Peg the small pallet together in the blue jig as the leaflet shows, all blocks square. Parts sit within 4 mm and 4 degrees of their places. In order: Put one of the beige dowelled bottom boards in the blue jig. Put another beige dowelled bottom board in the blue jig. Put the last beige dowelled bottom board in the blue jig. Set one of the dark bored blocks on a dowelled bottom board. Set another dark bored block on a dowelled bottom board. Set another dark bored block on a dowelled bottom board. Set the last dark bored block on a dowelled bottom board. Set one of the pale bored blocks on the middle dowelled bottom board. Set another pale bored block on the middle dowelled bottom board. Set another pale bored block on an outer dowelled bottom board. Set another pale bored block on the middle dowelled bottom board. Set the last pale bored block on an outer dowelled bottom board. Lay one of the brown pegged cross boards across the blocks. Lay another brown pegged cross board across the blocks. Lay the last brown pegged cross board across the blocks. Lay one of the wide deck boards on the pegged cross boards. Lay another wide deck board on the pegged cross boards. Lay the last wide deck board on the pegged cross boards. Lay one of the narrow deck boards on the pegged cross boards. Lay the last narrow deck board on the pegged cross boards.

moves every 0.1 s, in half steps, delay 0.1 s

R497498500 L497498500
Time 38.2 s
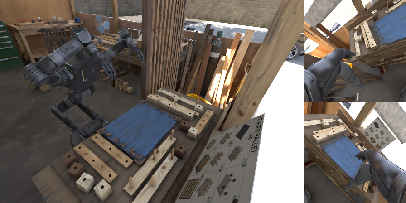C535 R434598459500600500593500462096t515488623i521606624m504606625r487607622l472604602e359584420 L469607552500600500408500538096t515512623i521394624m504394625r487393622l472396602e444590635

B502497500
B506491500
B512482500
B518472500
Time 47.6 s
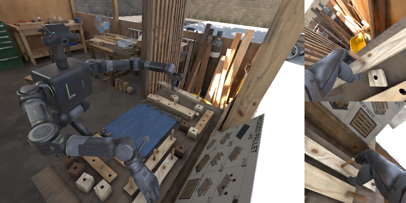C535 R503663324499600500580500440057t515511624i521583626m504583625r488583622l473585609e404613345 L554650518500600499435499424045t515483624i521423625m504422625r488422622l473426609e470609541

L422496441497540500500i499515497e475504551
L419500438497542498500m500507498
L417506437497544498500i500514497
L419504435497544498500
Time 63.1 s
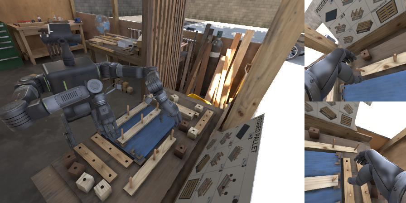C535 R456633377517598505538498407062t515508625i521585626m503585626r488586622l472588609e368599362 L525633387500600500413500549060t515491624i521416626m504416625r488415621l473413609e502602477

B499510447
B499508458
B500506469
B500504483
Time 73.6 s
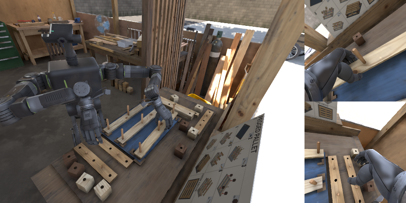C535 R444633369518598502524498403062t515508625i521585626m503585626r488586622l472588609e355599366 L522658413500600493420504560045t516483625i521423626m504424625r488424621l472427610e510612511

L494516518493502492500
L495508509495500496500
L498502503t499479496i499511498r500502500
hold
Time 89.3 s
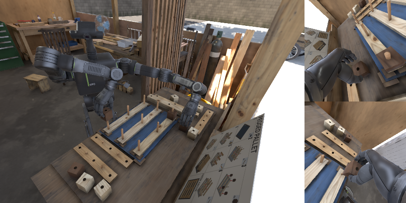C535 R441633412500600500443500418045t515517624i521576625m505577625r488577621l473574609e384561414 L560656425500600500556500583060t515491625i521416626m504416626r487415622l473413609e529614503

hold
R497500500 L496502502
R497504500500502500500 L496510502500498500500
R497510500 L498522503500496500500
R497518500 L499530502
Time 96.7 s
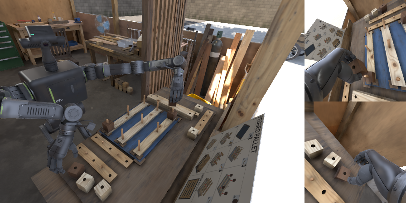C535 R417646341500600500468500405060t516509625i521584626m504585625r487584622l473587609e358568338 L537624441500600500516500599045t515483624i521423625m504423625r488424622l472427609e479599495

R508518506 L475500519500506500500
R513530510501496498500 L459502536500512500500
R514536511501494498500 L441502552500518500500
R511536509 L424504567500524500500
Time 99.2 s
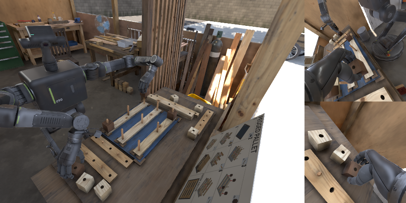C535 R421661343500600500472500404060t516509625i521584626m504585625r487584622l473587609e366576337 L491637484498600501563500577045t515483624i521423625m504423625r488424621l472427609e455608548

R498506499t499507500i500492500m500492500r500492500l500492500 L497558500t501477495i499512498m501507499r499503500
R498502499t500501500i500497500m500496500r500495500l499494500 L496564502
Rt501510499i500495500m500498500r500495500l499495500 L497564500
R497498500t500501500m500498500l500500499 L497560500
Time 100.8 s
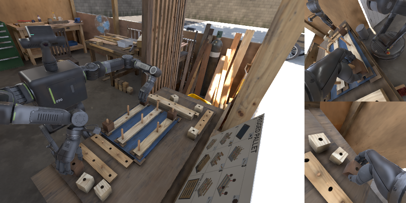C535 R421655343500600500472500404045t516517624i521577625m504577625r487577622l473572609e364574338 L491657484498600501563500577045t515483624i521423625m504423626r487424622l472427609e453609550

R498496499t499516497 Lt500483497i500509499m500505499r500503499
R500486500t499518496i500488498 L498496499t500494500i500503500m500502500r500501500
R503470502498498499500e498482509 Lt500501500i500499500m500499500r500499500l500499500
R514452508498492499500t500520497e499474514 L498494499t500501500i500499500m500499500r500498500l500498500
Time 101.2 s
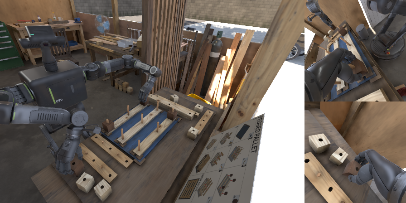C535 R421653343500600500472500404045t515516624i521576626m504576625r487577622l473572609e364573338 L491657484498600501563500577047t515485625i521422626m504423626r487423622l472427609e453609550

R524442514500484500500t501523496i500488498e501470518 L497492500t500501500i500498500m500498500r500498500l500497500
R542440521500476500500t501524495i500487498m501493498r500497499e510472523 L497482500t500502500i500498500m500498500r500497500l500497500
R556444529500470500500 L497468500t500506500i500495500m500495500r500494500l500493500
R569458535500464500500t501523495 L503446500500496500500t500506500i500494500m500494500r500493500l501491500
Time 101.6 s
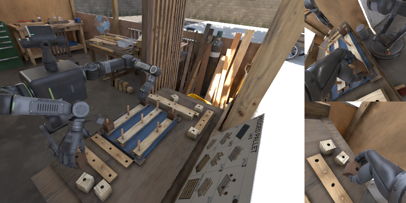C535 R429643347500600499485499401045t515517624i521576626m505576625r487576621l473572609e365567342 L491654484498600501563500577053t515488625i521419626m504419626r487419622l472422609e453609550

R579468539500458500500 L510430503500492500500t500501500i500499500m500498500r500498500l500494500
R581478539500456500500 L523424506500484500500t500501500i500499500m500498500r500499500l500497500
R583478540498456499500t501522496i499488498m500494499r500498500 L537434511501478498500l500497500
R583478540498456499500 L553454517501468498500
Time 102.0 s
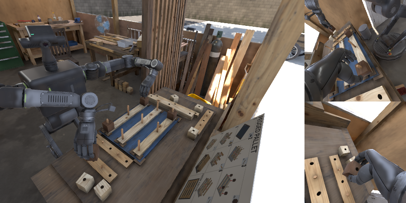C535 R444638355499600499513499401045t515516625i521576626m505576625r487576621l473572609e372568347 L496641485498600501556500583060t515491625i521416626m504416626r487416622l472414609e455608549

R583476540498454499500 L564476523501462498500l500499500
R582476542500454500500 L571496523498458499500
R583476540500456500500 L574506523500458497500
R581476539500456500500t501521496i500488498 L574514523501456498500
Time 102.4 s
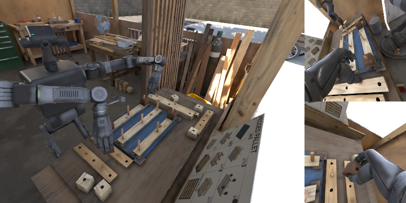C535 R459635361499600499538499408045t515517625i520576626m505577626r487577622l473572609e378569351 L507639489498600500536500593060t515491625i521416626m504415626r487416622l472413609e456609547

R581478539500456500500 L573516524501456498500
R580478541500456500500 L573518524500456497500
R580480541500456500500 L573518524500456497500
R579486539498456499500 L575518524500456497500
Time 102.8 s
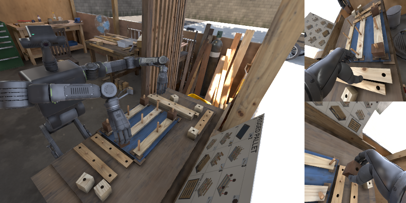C535 R475631369499600498562500422045t515517625i521576626m505577626r487577622l473572609e385572357 L522643493499600500508500600060t515491625i521416626m504415626r487416622l472413609e458609545

R574496536498460499500e545544530 L575518524501456498500e518500481
R560506530500468500500e540554524 L574518523501456498500
R545514523501476498500e534558515 L574518523501456498500
R526514513501484498500e521544506 L572520522500458497500
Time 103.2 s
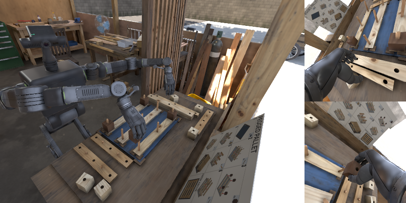C535 R489631376498600498581500441045t515517625i521576626m505577626r487577622l473572609e395582363 L538647498499600500476500597060t515491625i521416626m504415626r487416622l472413609e462610540

R511514506e515530504 L569522522500458497500
R502508501 L558522520500464497500
L546526516501472498500
L530524511501482498500
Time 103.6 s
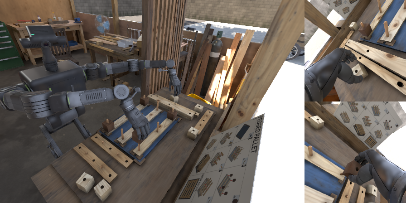C535 R491634377499600498583500444045t515517625i521576626m505577626r487577622l473572609e396586363 L550652502500600499454500589060t515491625i521416626m504415626r487416622l472413609e466611535

R496496499 L516520505501488498500
L504510501
hold
L497496500
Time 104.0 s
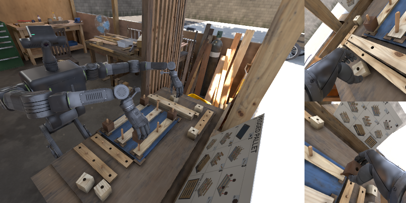C535 R491634377499600498583500444045t515517625i521576626m505577626r487577622l473572609e396586363 L553655503500600500449500586060t515491625i521416626m504415626r487416622l472413609e467612533

hold
hold
R497502500 L496506499
R494506501e506516502 L496516499e501502498
R494514501499500502500e507524501 L496528499500498500500e497510500
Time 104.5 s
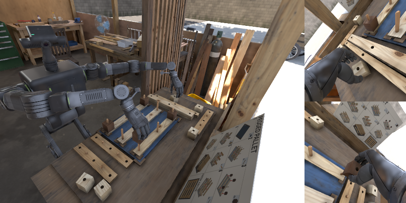C535 R491634377499600498583500444045t515517625i521576626m505577626r487577622l473572609e396586363 L553656503500600500449500586060t515491625i521416626m504415626r487416622l472413609e467612533

R496520499e508528499 L496532499e497510500
R497534500e508536499 L494526498e500512500
R497546500e507542495 L496516499t500498500i500502500m500503500r501503500l500503500
R494558501e508550493 Lt500492500i500508500m500509500r501508500l500508500
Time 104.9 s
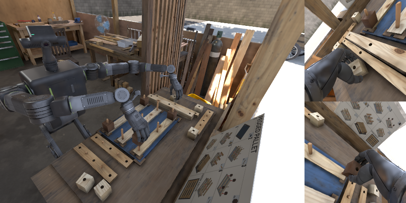C535 R491639377498600497583500444045t515517625i521576626m505577626r487577622l473572609e397591362 L553662503500600500448500586060t515491625i521416626m504415626r487416622l472413609e466614534

R496564499e507554495 L498500499t500499500i500500499m500501500r500505500l500505500
R497566500e507556498 Lt500489499i500505499m500503499r500505500l500504500
R497558500t502520496r501498500e507548501 L496496499t500499500i500503500m500504500r500502500
R497542500e502532501 Lt500501500i500505501m500505500r500504500l500504500
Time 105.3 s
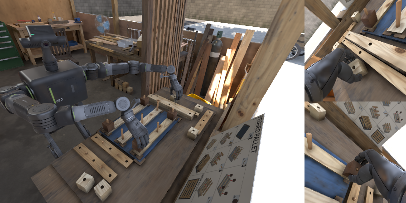C535 R491652377498600497583500444045t515517625i521576626m505577626r487577622l473572609e397600360 L553663503500600500448500586048t515484624i521421625m504421625r488422622l472421609e467614534

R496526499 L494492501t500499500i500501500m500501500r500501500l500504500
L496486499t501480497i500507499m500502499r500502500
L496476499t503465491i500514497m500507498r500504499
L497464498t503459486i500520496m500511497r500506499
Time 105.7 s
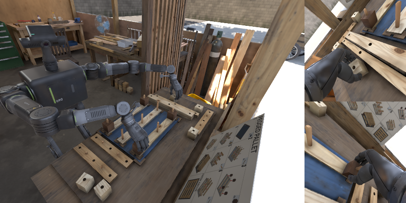C535 R491657377498600497583500444045t516516625i521576626m505576626r488576622l473572609e398605359 L553661503500600500448500586045t516482624i521422625m504422625r487424622l472425609e466613534

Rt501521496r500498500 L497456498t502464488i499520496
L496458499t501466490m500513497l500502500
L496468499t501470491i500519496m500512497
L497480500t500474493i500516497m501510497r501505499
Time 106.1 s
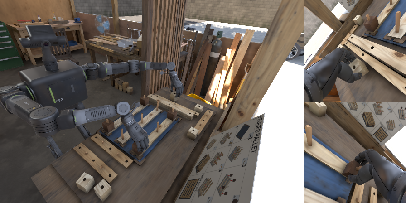C535 R491657377498600497583500444045t516517625i521576626m505576626r488576622l473572609e398605359 L553655503500600500448500586044t516481624i520422625m504423625r487424622l472426609e467612534

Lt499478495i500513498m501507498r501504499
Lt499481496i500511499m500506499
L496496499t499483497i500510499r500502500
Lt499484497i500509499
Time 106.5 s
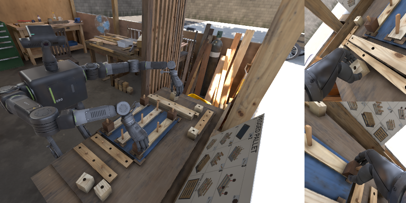C535 R491657377498600497583500444045t516517625i521576626m505576626r488576622l473572609e398605359 L553654503500600500448500586045t516483624i520422625m504423625r488425621l472427609e467611533

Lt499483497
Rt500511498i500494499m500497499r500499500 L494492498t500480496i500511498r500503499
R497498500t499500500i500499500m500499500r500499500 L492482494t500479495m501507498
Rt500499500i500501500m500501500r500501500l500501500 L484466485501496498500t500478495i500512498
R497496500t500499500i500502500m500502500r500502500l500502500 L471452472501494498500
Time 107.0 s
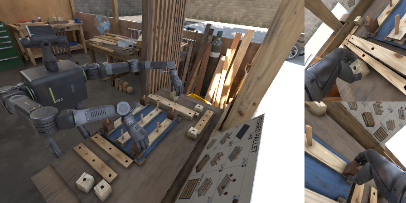C535 R491657377498600497583500444046t516515624i521577626m505577626r488576622l473572609e398605359 L553653503500600500448500586045t515483624i520423625m504423625r487425621l472427609e466611534

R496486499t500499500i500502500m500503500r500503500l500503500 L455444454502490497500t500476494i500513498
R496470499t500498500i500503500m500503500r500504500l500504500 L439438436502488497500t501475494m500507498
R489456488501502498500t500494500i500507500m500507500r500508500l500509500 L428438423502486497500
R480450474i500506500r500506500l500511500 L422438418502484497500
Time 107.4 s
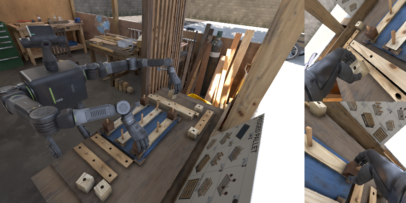C535 R491654377498600497583500444053t516513625i521580626m505580626r488580622l473577609e397602359 L544642493502600502443499582044t515482624i521423625m504423625r487425621l472427609e460609542

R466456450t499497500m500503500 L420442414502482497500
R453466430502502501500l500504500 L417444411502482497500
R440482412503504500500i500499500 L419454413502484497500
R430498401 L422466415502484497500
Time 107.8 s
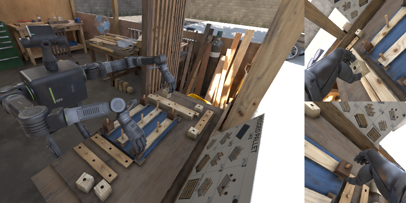C535 R486647369499600498582500443062t515509625i521585626m504585626r488585622l473587609e392599352 L532633480504600504435499576044t515482624i521423625m504423625r487424621l472427609e459608544

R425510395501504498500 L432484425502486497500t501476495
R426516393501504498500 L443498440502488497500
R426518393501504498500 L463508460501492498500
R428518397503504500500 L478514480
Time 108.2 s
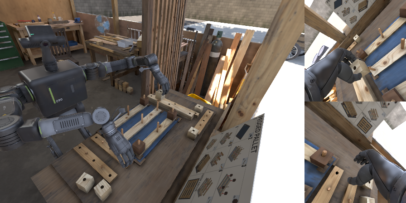C535 R471648347500600499580500440061t515509625i521584626m504585626r488585622l473587609e373601335 L518630464506600507427500569044t515483624i521423625m504423625r487425621l472427609e461608542

R432518403 L489510491t500477495i500512498
R440522414500504500500 L494506498
R454526436500504500500
R469526455
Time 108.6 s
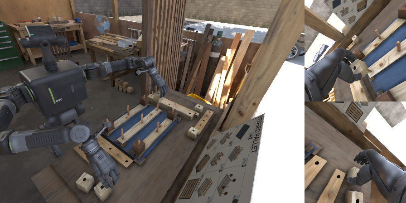C535 R459653330500600500579500438061t515509625i521584626m504585626r488585622l473587609e360604327 L516632462506600507427500568045t515483624i521423625m504423625r487425621l472427609e461608542

R483518476
R490508490
hold
L497496500
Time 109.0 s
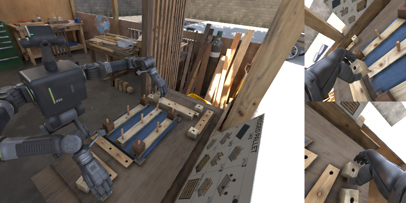C535 R456656325500600500578500438061t515509625i521584626m504585626r488585622l473587609e358605327 L516632462506600506427500568045t515483624i521423625m504423625r487425621l472427609e461608542

hold
R498500499 L497496500501498498500
R498506499 L498498499
R498516499 L497502498500498497500
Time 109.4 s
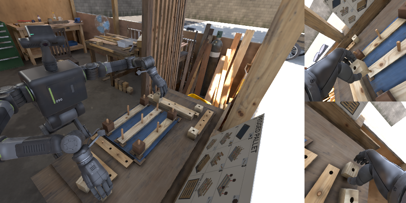C535 R456656325500600500578500438061t515509625i521584626m505585626r488585622l473587609e358605326 L516632463506600507426500568045t515483624i521423625m504423625r487425621l472427609e461608542

R498526499 L497510498500498497500
R498532499 L497518500
R498524499 L497532500501498498500
R498516499t500502500i500498500m500497500r500498500l500497500 L497546500
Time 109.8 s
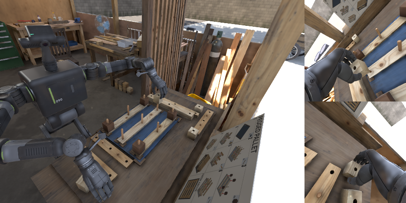C535 R456661325500600500578500438061t515509625i521584626m504585626r488585622l473587609e359607327 L516635462507600507426501567045t515483624i521423625m504423625r487425621l472427609e460608542

Rt500508500i500493500m500491500r500492500l500492500 L497560500
R499502502t500502500i500497500m499496500r500494500l500495500 L497564500
R497498500t500511499i500495499m500497499r500494500l500495500 L497564500
Rt501525495i500488498m500494498r500495500l500495500 L497558500
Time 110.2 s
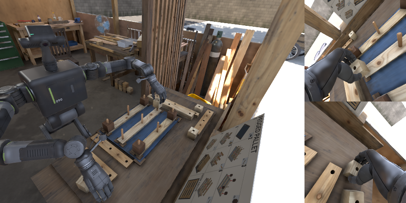C535 R457663325500600500578500438050t515514625i521579625m504579625r488578622l473580609e359608327 L516648463507599507425500566045t515483624i521423625m504423625r487425621l472427609e459610544

R497496498t503538489i500480496m500489497 L497542500
R497492498t503538487i499479495m500488497r500493498 L497526500
R497480498t503538487i499477495m500486497l499498500
R497468500t502536488l499497500
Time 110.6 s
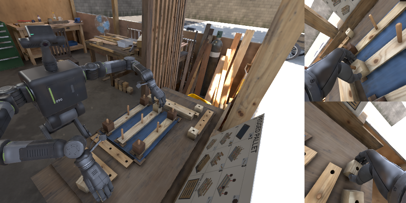C535 R457663325500600500578500438044t516519624i520578625m504578625r487577622l473576609e359608327 L516654463507599507425501567045t515483624i521423625m504423625r487425621l472427609e458611545

R497460500t501533490i500479496m501488498r501495499 L497498500
R497462500t500529492i500483497m501490498l500499500
R497472500t499524494i500486498m501492498r500497500
Rt498520495i500488498m500493498
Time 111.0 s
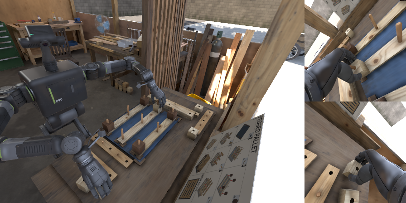C535 R456656325500600500578500438044t517518624i520577625m504577625r488576621l472573609e358606327 L516654463507599507425501566045t515483624i521423625m504423625r487425621l472427609e458611545

Rt498517497i501490499m500494499r500498500 Lt501477495m500507499r500502500
Rt498516497
Rt498517497
R499494504t499520496i500490498 Lt501488498i500506499m500503499r500501500
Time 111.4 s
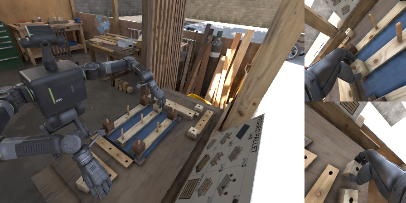C535 R456655325500600500578500438045t515517624i521577625m504577625r488577622l472573609e358605327 L516654463507599507425501566045t515483624i521423625m504423625r487424621l472427609e458611545

R498488512500498500500t500522495i499489498r500497499 L497496500t500501500i500501500m500500499r500501500
R502476530500496500500t501523495m500493498 Li500499500m500499500r500499500l500499500
R506468551498492499500i500488498 L497494500t500501500i500498500m500498500r500498500l500498500
R510458574498490499500t501525494i500487498 L500486500t500501500i500498500m500498500r500497500l500497500
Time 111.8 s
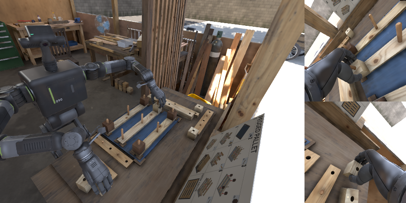C535 R457653328500600500579500439045t514517624i521577625m504577625r487577621l472573609e359604327 L516654463507599507425501566048t515485625i521421625m504422625r487424621l472426609e458611545

R511454593500486500500 L502474501t500502500i500497500m500497500r500497500l500496500
R512450607500486500500 L513462506500496500500t500507500i500493500m500493500r500493500l500488500
R513452612500484500500 L530458514497490500500i500496500m500495500r500493500
R513452612500484500500 L554462525496484502500t500504500i500498500e512488492
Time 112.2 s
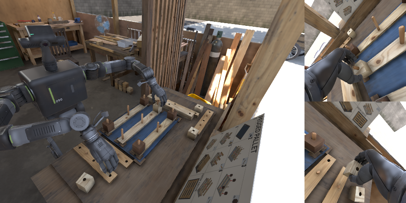C535 R460644349500600499585500447045t514517624i521577625m504577625r487577621l472573609e366599330 L519649464507600507424501564060t515491625i521415625m504416625r487416621l472414610e459610544

R514452611500484500500 L578470537495478503500t500501500e514494483
R514452611500484500500 L599480545495474503500t500499500e521496476
R514452611500484500500 L608494550493470505500t500499500
R513454615503484500500t501524495 L610500551492470504500
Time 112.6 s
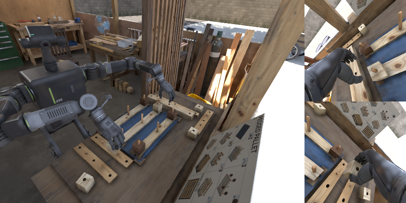C535 R463636367500600499589499455045t514517624i521577625m504577625r487577621l472573609e372595335 L534646470503600505416500554061t515491625i521415625m504415625r487415621l472413609e461609542

R513456615501484498500 L601500547493472502500
R513462615500484500500 L581502539496476502500
R515466616500484500500t502523495i500488498 L562500528497482500500r500501500
R513472610500484500500 L536498519499488502500
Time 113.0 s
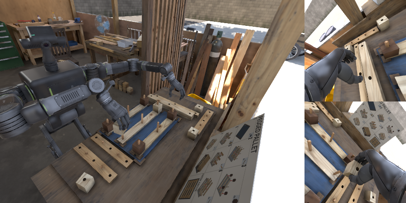C535 R466629389500600499594500465045t515517624i521577625m504577625r487577621l472573609e382589344 L552646478500600501408500538061t515491625i521415625m504415625r487415621l472413609e466610534

R510474600501486498500 L517498508
R508480580500488500500 L502496501
R505486555500492500500
R502490532 L496496499
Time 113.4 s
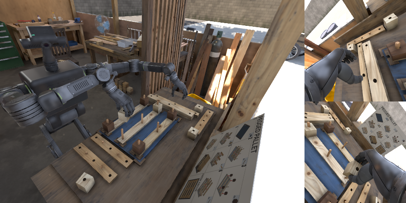C535 R469625407500600499596500473045t515517624i521577625m504577625r487577621l472573609e390586354 L556646480499600500406499535061t515491625i521415625m504415625r487415621l472413609e468610531

R500494513501498498500
R498496503
hold
hold
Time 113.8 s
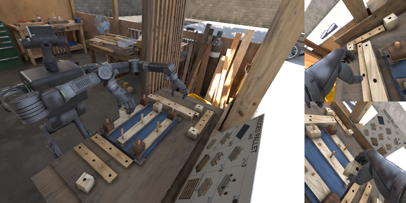C535 R469624410500600500597500474045t515517624i521577625m504577625r487577621l472573609e392585357 L556646480499600500406499535061t515491625i521415625m504415625r487415621l472413609e468610531

hold
B499505496
B498513490
B496524483
B494533477
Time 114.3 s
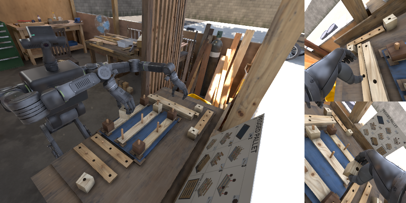C535 R469624410501600500596499473045t515517624i521577625m504577625r487577621l472573609e392585358 L557646479500600500407499536061t515491625i521415625m504415625r487415621l472413609e470610532

B493542471
Rt500523495 B493549465
B492553462
B492556459
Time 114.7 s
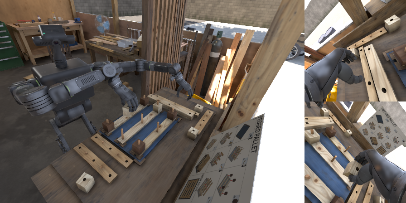C535 R474624416500600500594499466045t515517624i521577625m504577625r487577621l472573609e393585370 L567646478499600500410499543061t515491625i521415625m504415625r487415621l472413609e484610537

B492557458
B492557459
B491555460
B492551463
